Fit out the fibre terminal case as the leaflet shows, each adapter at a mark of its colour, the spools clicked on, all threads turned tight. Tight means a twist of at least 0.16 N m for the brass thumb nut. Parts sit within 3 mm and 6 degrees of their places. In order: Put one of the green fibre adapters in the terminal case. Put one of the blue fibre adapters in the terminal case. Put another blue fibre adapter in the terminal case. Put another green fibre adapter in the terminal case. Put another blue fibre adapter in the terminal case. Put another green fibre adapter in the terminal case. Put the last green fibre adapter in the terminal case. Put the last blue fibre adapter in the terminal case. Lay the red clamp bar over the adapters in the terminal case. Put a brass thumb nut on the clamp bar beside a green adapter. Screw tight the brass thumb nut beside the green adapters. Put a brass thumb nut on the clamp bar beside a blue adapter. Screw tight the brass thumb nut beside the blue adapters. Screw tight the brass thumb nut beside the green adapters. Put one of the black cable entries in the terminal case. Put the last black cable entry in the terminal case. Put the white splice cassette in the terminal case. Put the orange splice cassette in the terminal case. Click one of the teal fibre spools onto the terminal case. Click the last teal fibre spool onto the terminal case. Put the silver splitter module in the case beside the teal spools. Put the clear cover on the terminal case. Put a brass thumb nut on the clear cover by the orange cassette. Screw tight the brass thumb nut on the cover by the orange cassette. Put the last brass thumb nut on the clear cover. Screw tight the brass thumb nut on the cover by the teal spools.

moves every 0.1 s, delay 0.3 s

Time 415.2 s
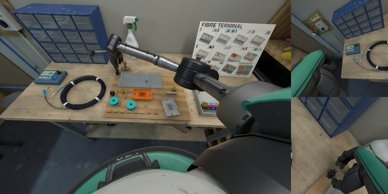C555 R453600374501600500468500595032t515524624i524571625m507571625r490540566l479539559e539556315 L382515278500600500548500412096t515512623i521394624m504394625r487393622l472396602e375524198 E482552

R501500500500481500500
R500499500501481500500
R500499500501481501500
R500500500500481501500
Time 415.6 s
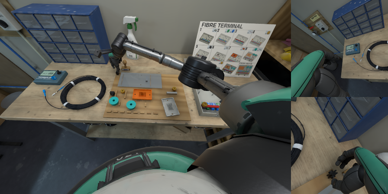C555 R453600374500600500443500582033t515523624i524571625m507571625r490540566l479539559e543556316 L382515278500600500548500412096t515512623i521394624m504394625r487393622l472396602e375524198 E482552

R500500501500481500500
R499499500500480500500
R500500500500480500500
R500500500500481500500
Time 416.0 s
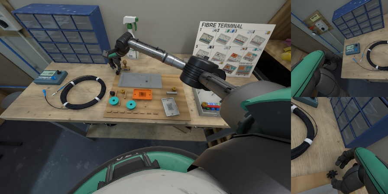C555 R453600374500600500420500560033t515523624i524571625m506571625r490540566l479539559e545556316 L382515278500600500548500412096t515512623i521394624m504394625r487393622l472396602e375524198 E482552

R500500500500481500500
R500500500500481500500
R499499500501481500500
R500499501501481500500
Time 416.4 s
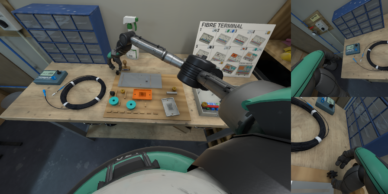C555 R452600374500600500407500536033t515523624i524571625m507571625r490540566l479539559e542555316 L382515278500600500548500412096t515512623i521394624m504394625r487393622l472396602e375524198 E482552

R500499501500482500500
R500500500500488500500
hold
hold
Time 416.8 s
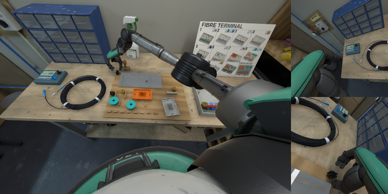C555 R452600374500600500400500508033t515523624i524571625m507571625r490540566l479539559e535552315 L382515278500600500548500412096t515512623i521394624m504394625r487393622l472396602e375524198 E482552

hold
hold
R500500500500508500500t500498500i500501500m500501500
R500500499500516500500
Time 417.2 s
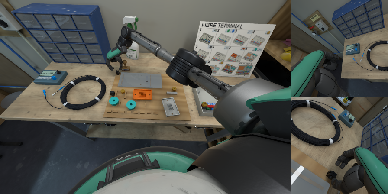C555 R452600374500600500400500498033t515523624i524571625m507571625r490540566l479539559e531550315 L382515278500600500548500412096t515512623i521394624m504394625r487393622l472396602e375524198 E482552

R501500499500519500500e524508503
R501500499499519500500
R501499499499519500500
R500500498500520500500
